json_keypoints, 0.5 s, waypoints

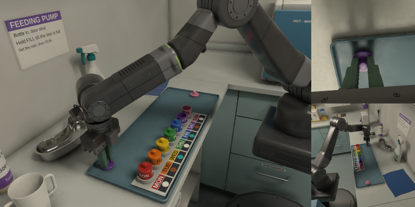R 491 509 906, 0 0 -100, 15 -99 0, 13. Camera 72 831 1371, 51 -71 -49, -83 -56 -5
{"arm": {"points": [491.1, 508.9, 1025.9, 488.7, 525.4, 905.9, 493.7, 492.7, 905.9]}}

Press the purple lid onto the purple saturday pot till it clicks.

{"arm": {"points": [475.3, 452.3, 1064.9, 473.3, 468.0, 945.0, 478.0, 437.0, 944.9]}}
